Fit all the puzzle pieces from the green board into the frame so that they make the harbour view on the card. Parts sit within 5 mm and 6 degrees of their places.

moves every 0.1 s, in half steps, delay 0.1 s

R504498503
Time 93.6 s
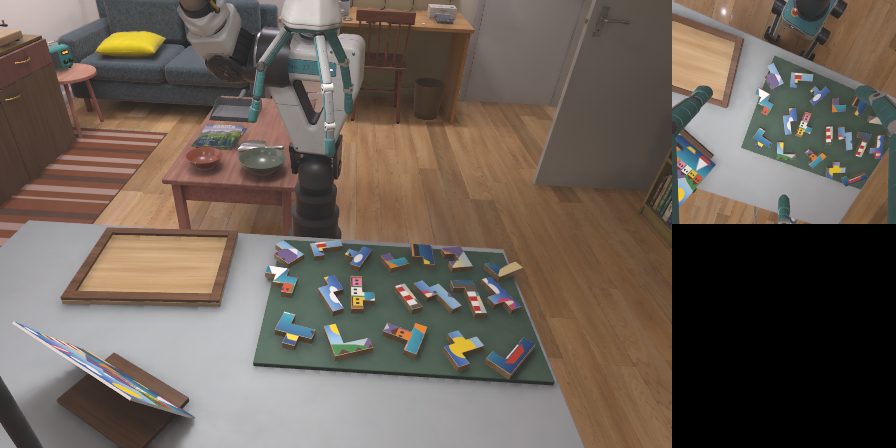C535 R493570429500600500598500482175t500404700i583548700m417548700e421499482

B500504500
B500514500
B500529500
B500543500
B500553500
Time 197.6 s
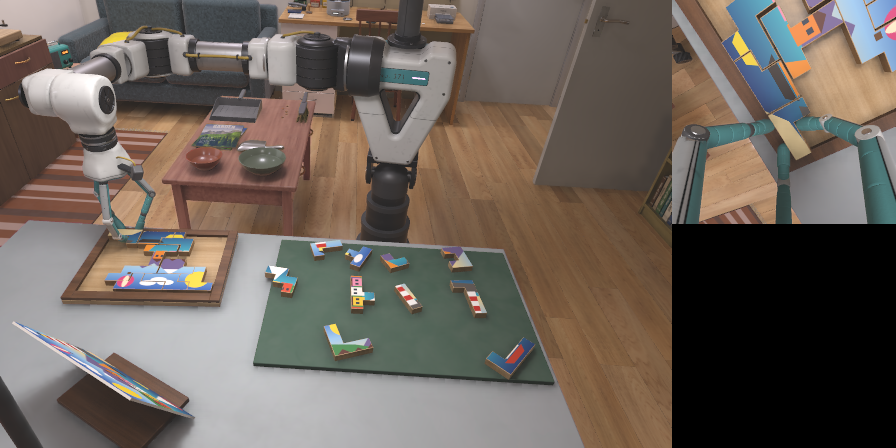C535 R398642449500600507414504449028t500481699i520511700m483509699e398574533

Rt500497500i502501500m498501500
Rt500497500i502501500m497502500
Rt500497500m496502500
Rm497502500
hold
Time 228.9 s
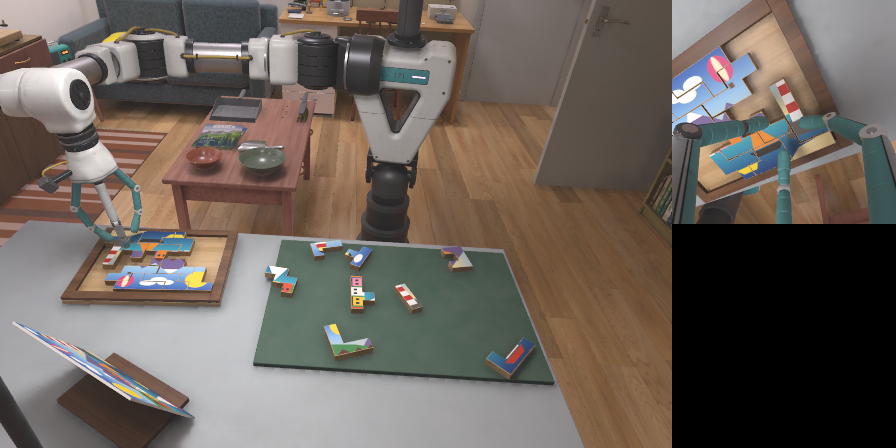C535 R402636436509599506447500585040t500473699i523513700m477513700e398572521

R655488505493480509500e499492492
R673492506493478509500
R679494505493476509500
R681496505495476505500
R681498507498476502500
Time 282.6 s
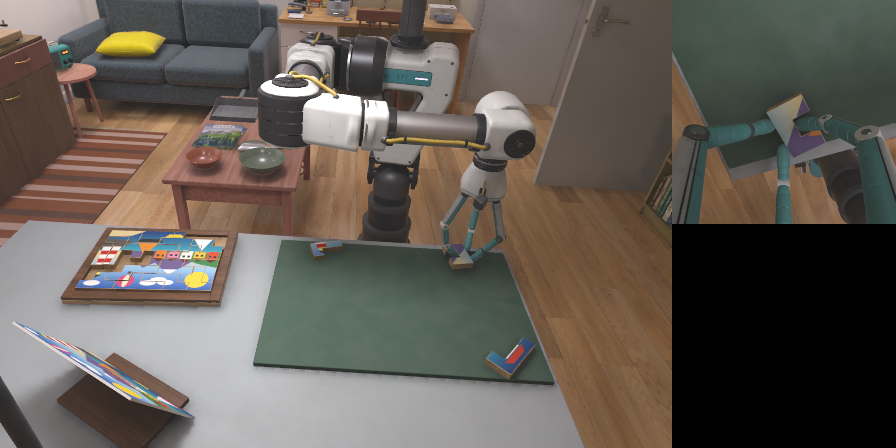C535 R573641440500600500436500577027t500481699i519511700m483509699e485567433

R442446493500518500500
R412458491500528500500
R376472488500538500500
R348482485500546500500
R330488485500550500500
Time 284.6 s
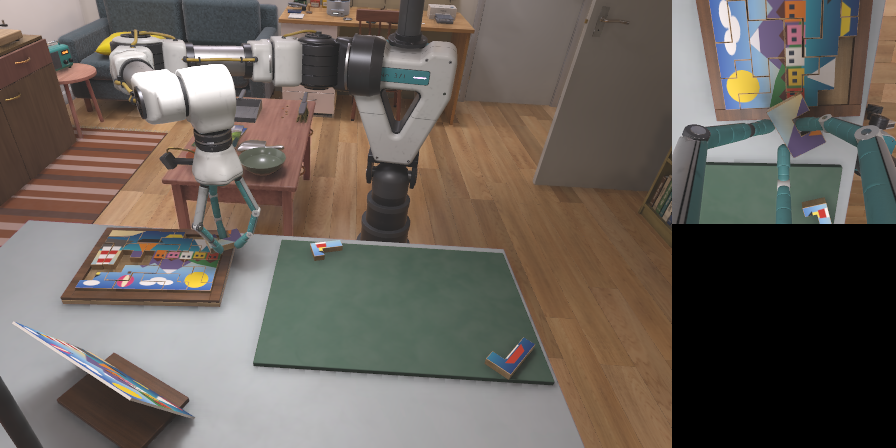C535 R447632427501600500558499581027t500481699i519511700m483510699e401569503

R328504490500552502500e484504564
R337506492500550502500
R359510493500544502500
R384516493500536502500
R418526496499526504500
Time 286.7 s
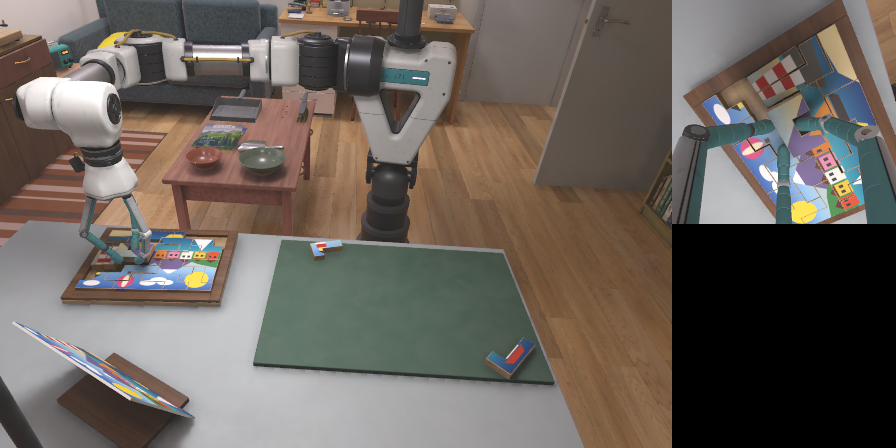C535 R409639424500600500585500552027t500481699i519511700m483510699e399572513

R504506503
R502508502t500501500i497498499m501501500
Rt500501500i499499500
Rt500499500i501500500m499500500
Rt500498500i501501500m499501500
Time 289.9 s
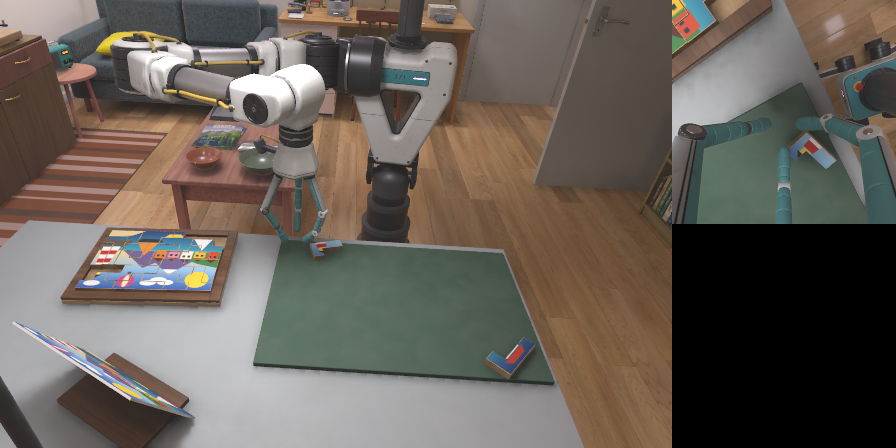C535 R490635441499600500588500548033t500477700i520511699m481511699e412566480

R556526515
R531520509
R515512506
hold
hold
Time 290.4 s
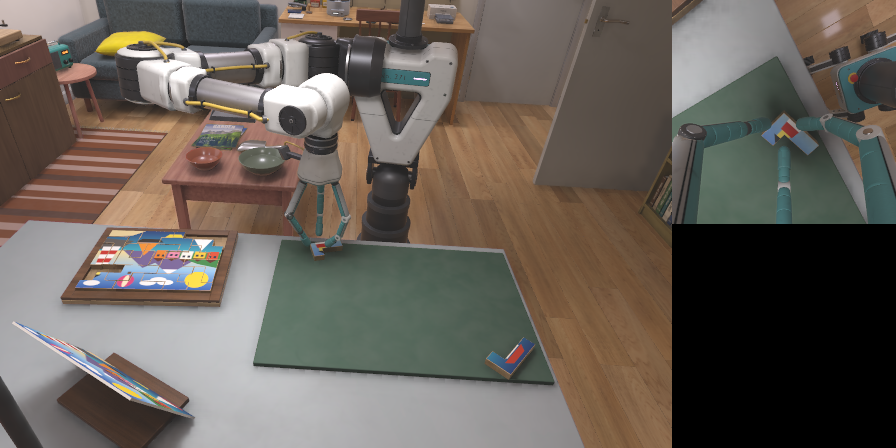C535 R497639443500600500588500548033t500477700i520511699m481511699e415568475

hold
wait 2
R504510501
R502522500
R502528500
R502524500
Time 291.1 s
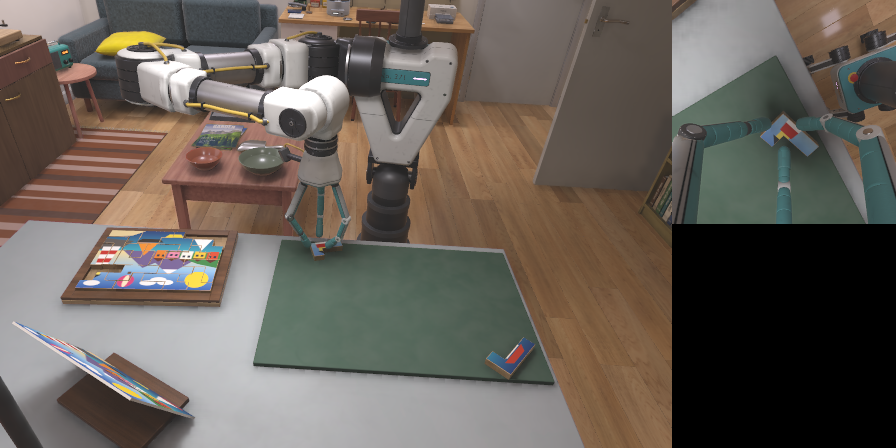C535 R497641443500600500588500548033t500477700i520511699m481511699e415569474

R502516502
hold
hold
Rt500503500i498499500m501499500
Rt500505500i496498500m503498500
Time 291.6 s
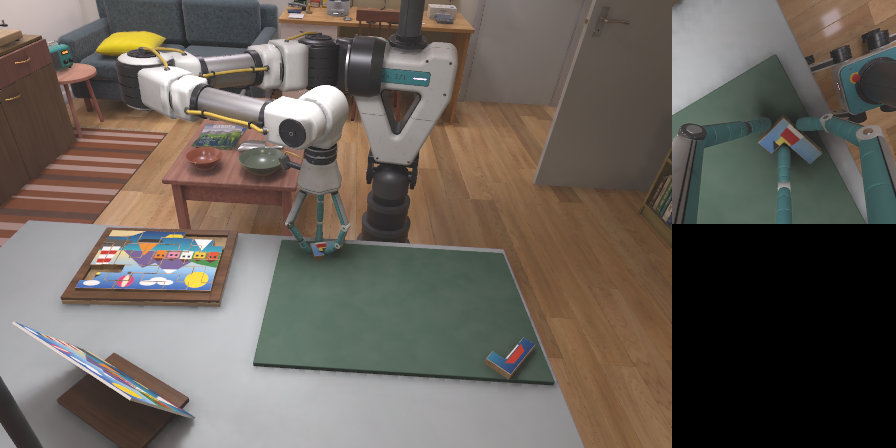C535 R497644443500600500588500548033t500477700i520511699m481511699e415570474

Rt500505500i496498500
Rt500504500i497498500m503498500
Rt500502499i497498499
Rm503498499
hold
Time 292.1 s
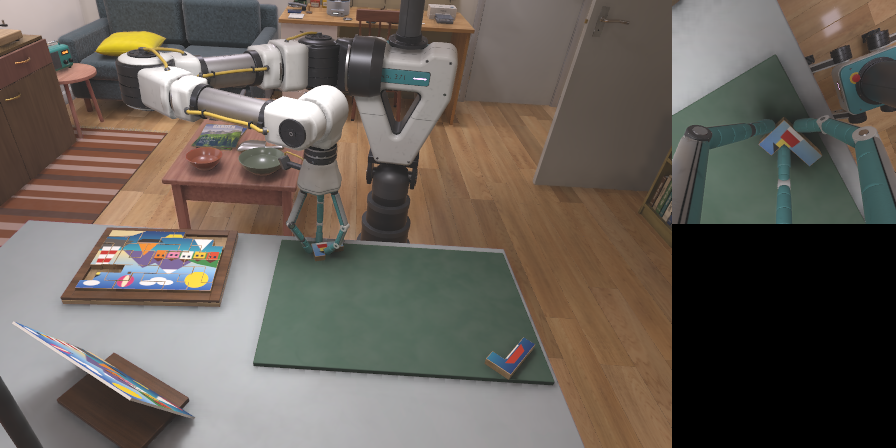C535 R497644443500600500588500548025t500481699i516510699m483510699e415570474

hold
Rm502499499
hold
R504490503
R504474503
R496456499
R482442497
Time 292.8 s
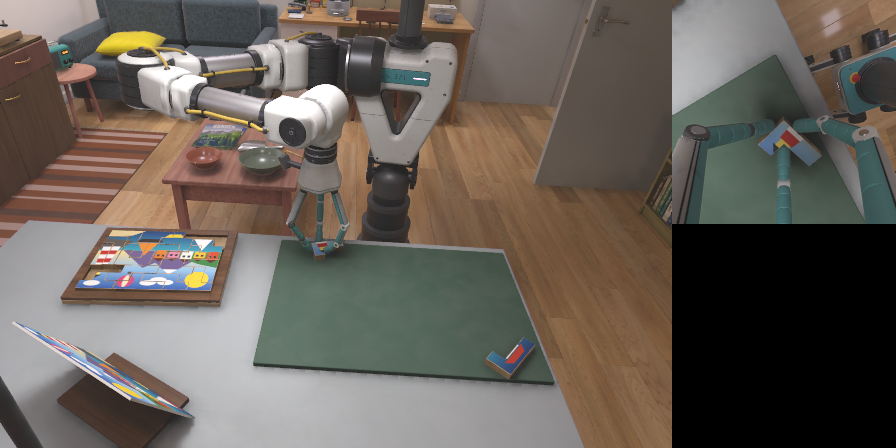C535 R497642443500600500588500548025t500481699i516509699m483510699e415569475

R459440492500502500500e475472545
R429450485500504500500e464484565
R396464476500508502500e453496586
R367478470500510500500e446508607
R343486466500510502500e449510614
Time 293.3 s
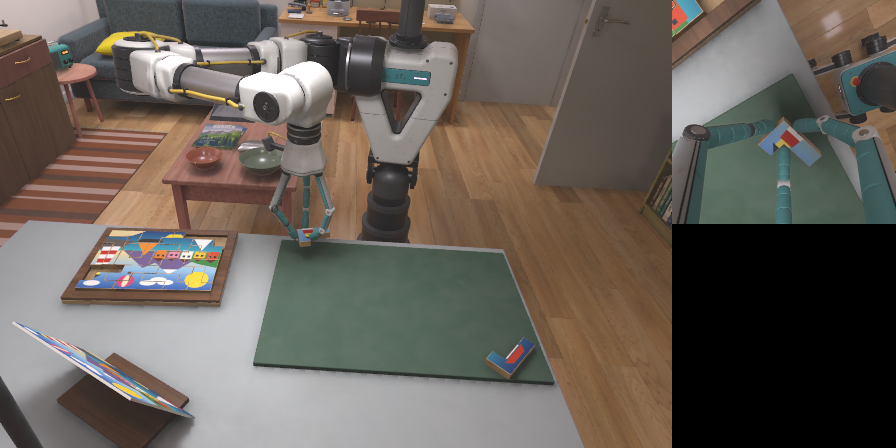C535 R485633440500600500589500545025t500481699i516509699m483510699e408566487

R331490465500510500500
R327494464500512502500
R327496464500512502500
R327498464500512502500
R327498464500512502500
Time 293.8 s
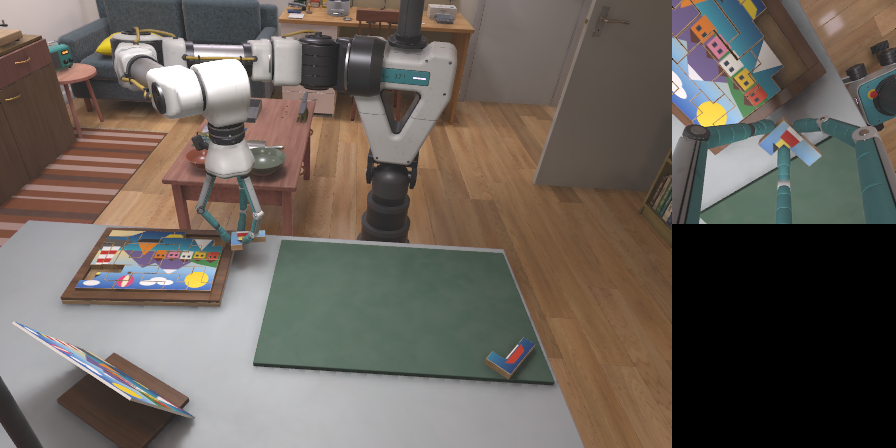C535 R455631433501600501592499539025t500481699i516509699m483510699e401568503

R327500464500512502500
R326500462500512502500e494502529
R330502462498510502500e498500516
R335504465497510504500e499498504
R353508470497510504500
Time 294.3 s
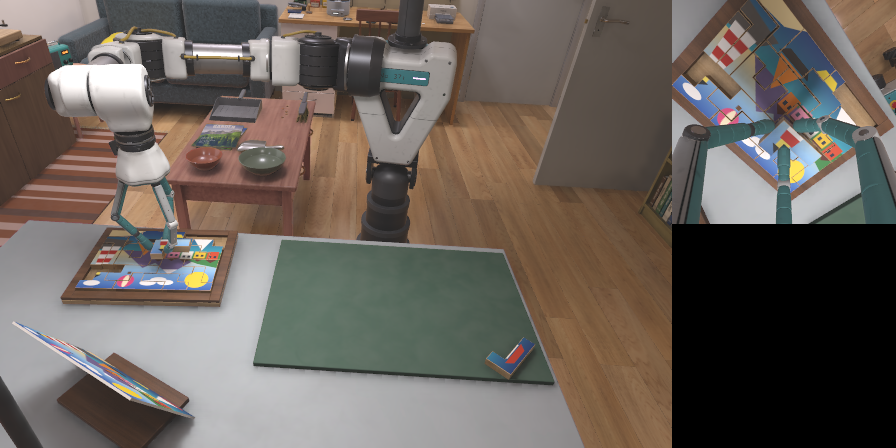C535 R417632424501600501595499531025t500481699i516509699m483510699e399570511

R374514475499508504500
R404522480500506502500
R433530486
R461528492
R482518497
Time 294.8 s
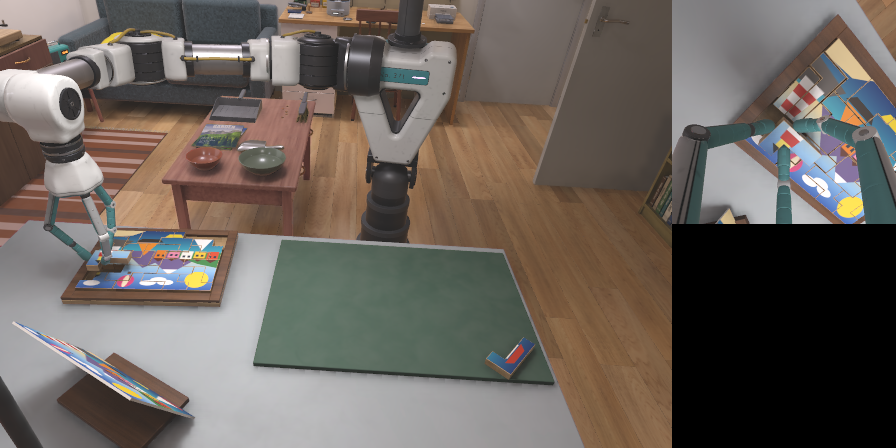C535 R395636420501600501596499527025t500481699i516509699m483510699e400570509

R494508499500502502500
hold
hold
hold
R504496503
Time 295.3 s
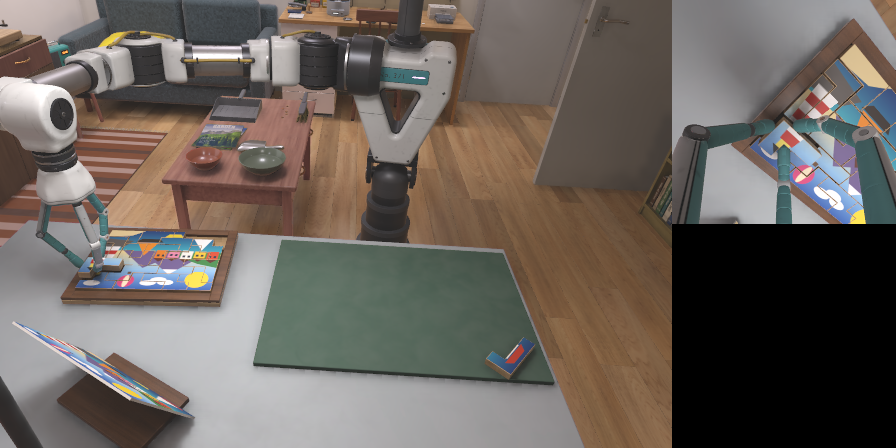C535 R393639419500600501597500526025t500481699i516509699m483510699e400571508

R504498503
R502502502500498500500
R502506500i497500499m503498499
R502510500
R504508501500498500500
R504504503
R502500502501500494500
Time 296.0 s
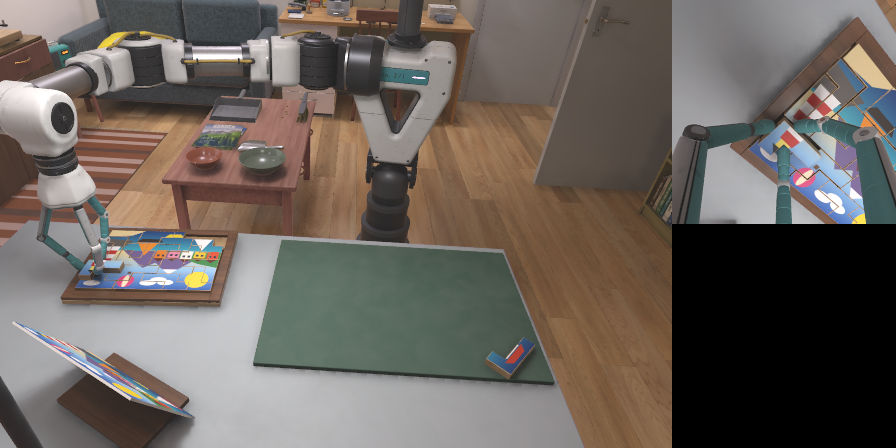C535 R393640419500600501596500527025t500481699i516510699m483509699e400572508

R498500502505500482500
R494502499508500477500
R494502499508500475500
R496502499505500481500t500501500i499499500m501500500
Rt500499500i499500500m500499500
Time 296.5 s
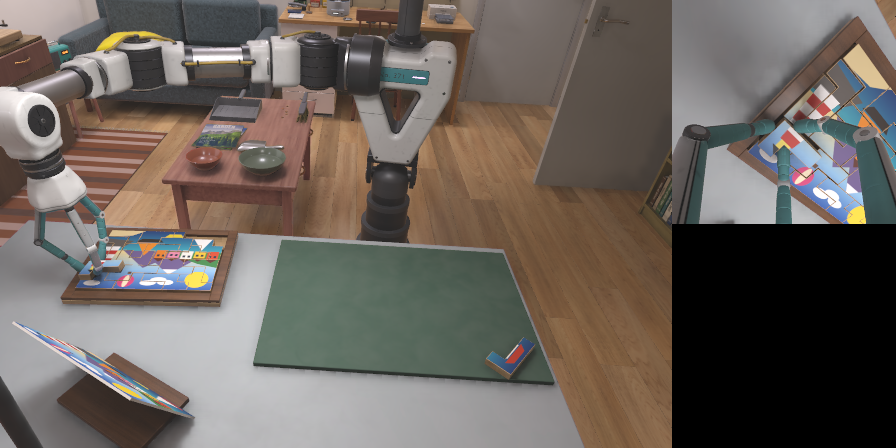C535 R392641419510599504596489527025t500481699i516510699m483509699e401572505

R500498502i501500500m499500500
Rt500498500i501501500m498501500
hold
Rm499500500
Rt500499500i501500500
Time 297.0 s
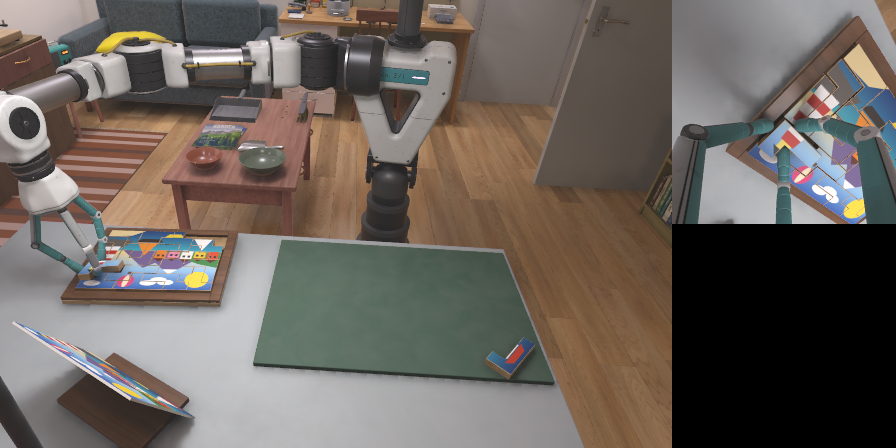C535 R392641419516599505595484527029t500479699i517511699m481511699e401573504

hold
Rt500499500i501500500m500501500
Ri501500500
Rm500501501
hold
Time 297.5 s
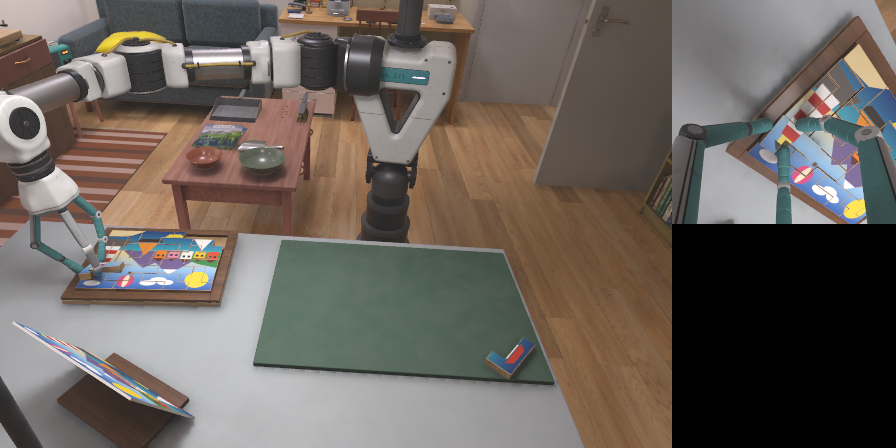C535 R392641419516599505595484527031t500478699i519511699m481511699e401573504

hold
R504498501
R504498499
R507498497
R507498497
Rm499500500
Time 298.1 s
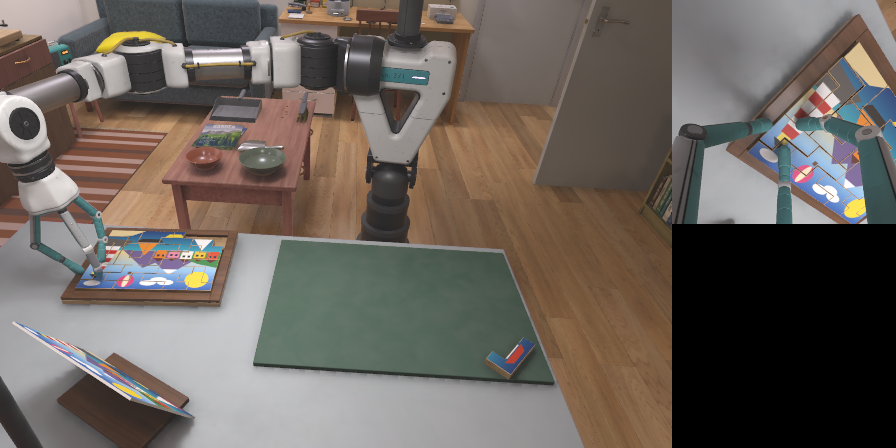C535 R393641419516599505595484527031t500478699i519511699m482511700e401573503

hold
Rm498500500
hold
Rm498500500
hold
R504496501t500497500i503502500m496502500
R504484501t500496500i504502500m496502500
R506472501
R516462498499498504500m500501500
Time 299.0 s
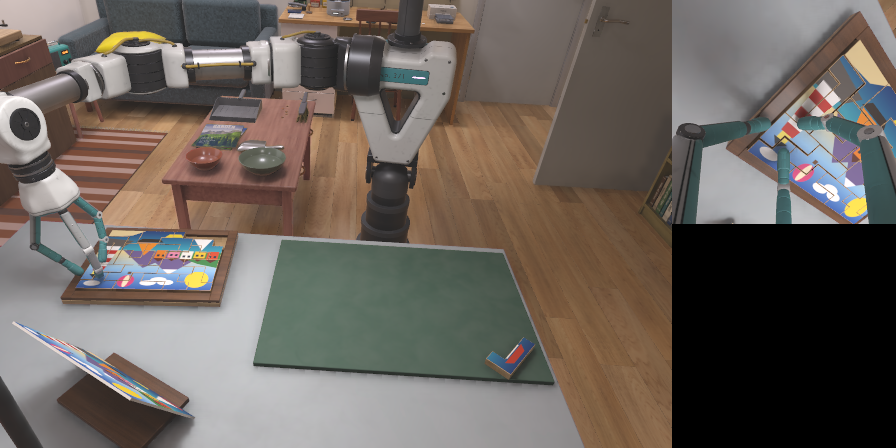C535 R393641418516599505595484527038t500475699i522513699m477513699e401573503

R535458495497496508500m501500500
R564464489494490511500i499500500
R593472484494486513500
R627482475494480513500e505490481
R655488467494478513500e512486463
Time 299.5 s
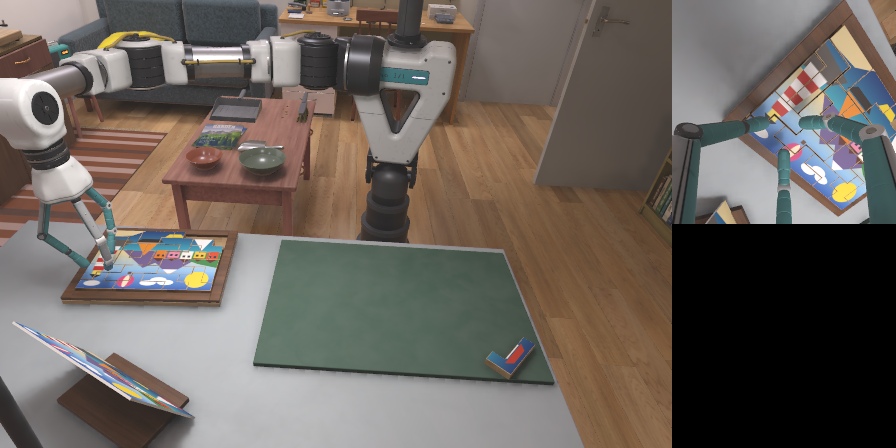C535 R400635417510599503594489531039t500474699i522513699m477513699e401571503

R671492463494474513500
R677492464494474513500
R679496464497472510500
R680498462497472504500
R678498460500472502500e545496406
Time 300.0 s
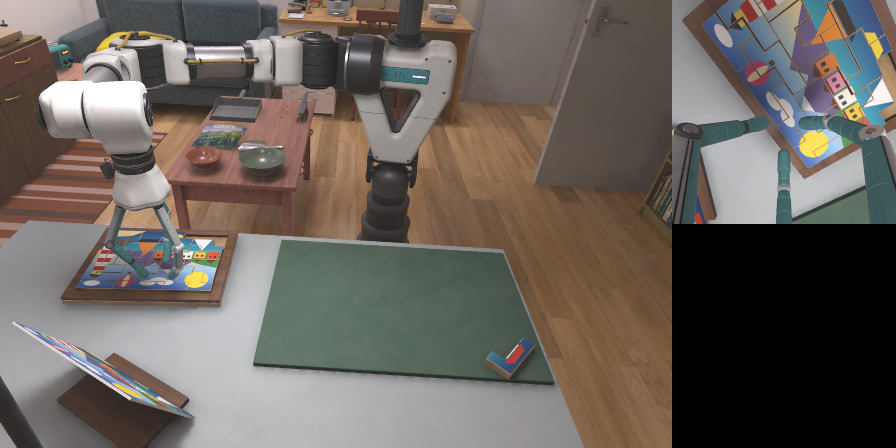C535 R435633408500600500587500548039t500474699i522513699m477513699e406568490

R678496462500472500500e553492401
R678496462500472500500e562490398
R678496462500472498500e570492397
R678498462500472498500
R678498462500472498500
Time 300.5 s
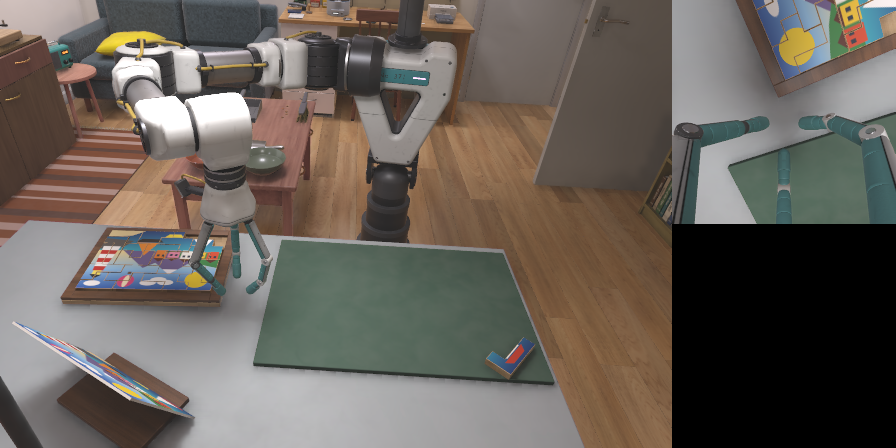C535 R470633400499600500576500565039t500474699i522513699m477513699e419566469

R678498462498474500500
R678498462498474500500
R678498462498472500500
R678498462500472498500
R678498462500472498500
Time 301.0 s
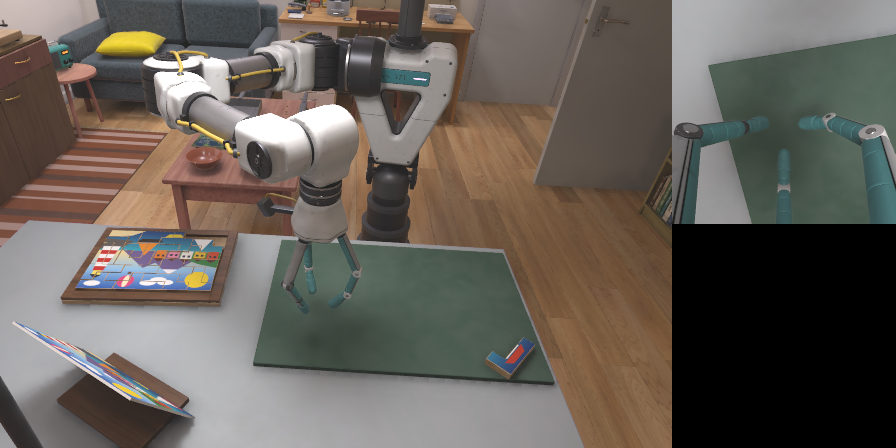C535 R505633392499600500563500578039t500474699i522513699m477513699e442566449

R678498462498472500500
R678498462498472500500
R678500462498472500500
R678500462498472500500
R676502462498472500500
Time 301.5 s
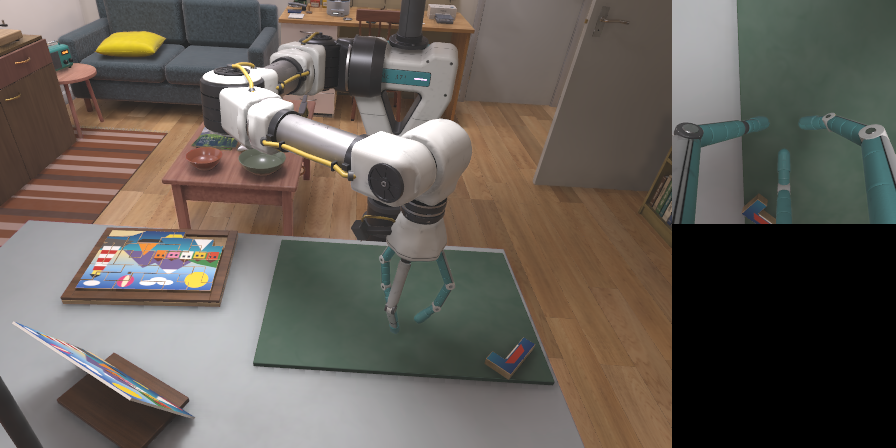C535 R540633384500600501547500588039t500474699i522513699m477513699e472566435

R671504463498474500500
R663506466498476500500
R642510473498478498500
R617514477498482498500
R583520484498486500500
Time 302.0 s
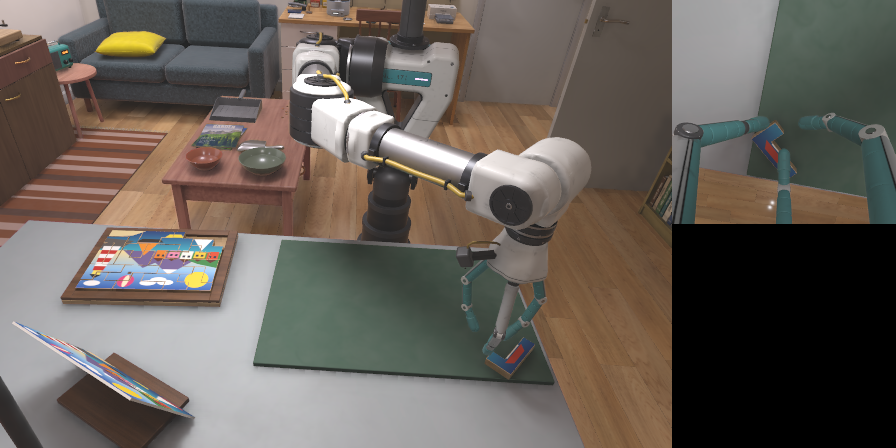C535 R569635377499600501532499595039t500474699i522513699m477513699e501566433

R556524490
R531520495
hold
hold
hold
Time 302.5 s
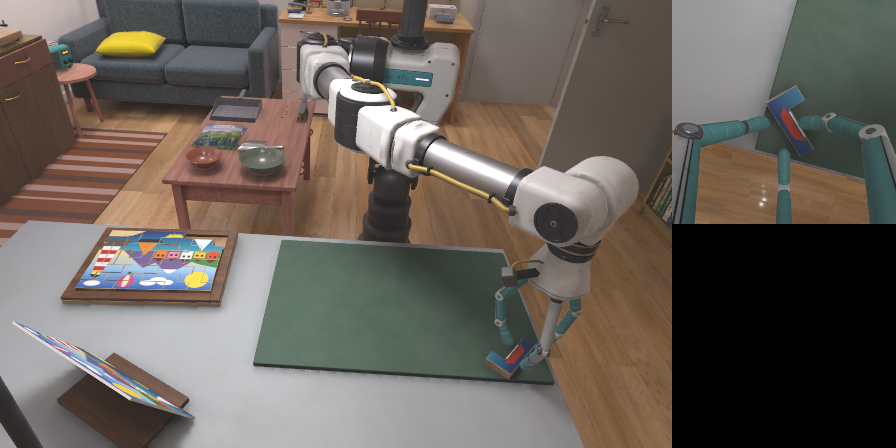C535 R581639374499600501526500596039t500474699i522513699m477513699e516569435

hold
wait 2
R497498504
hold
R497498504
hold
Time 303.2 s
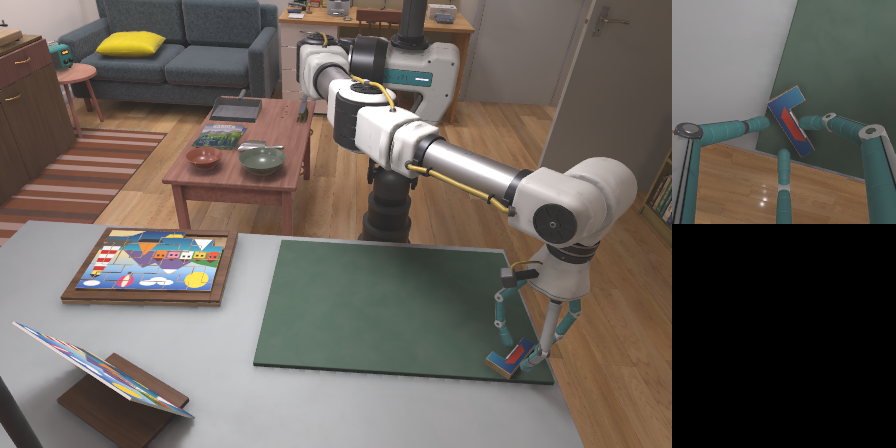C535 R581639374500600500527500596039t500474699i522513699m477513699e515569435

hold
R499512504500498500500
R499522504500496500500
R499528504
R499524504
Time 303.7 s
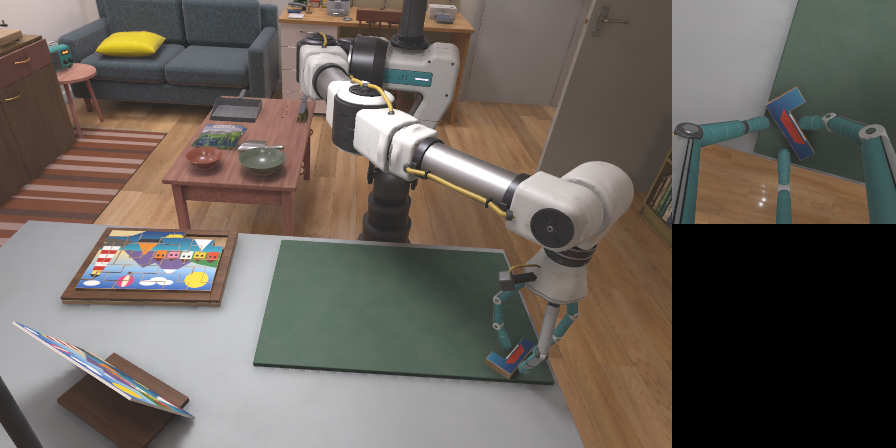C535 R580642374500600500525500597039t500474699i522513699m477513699e515571435

R501516504
hold
hold
Rt500502500i498498500m502499500
R500498502t500504500i496497500m504498500
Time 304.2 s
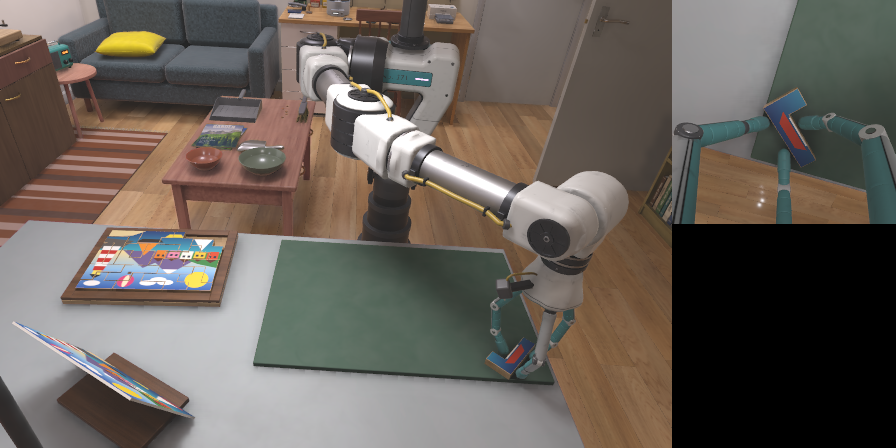C535 R580644374500600500525500597039t500474699i522513699m477513699e514572435

Rt500504500i496497500m504498500
Rt500504500i496498500m504498500
Ri496498499m503498499
Rt500501499
Rt500502499i495497498m503499499
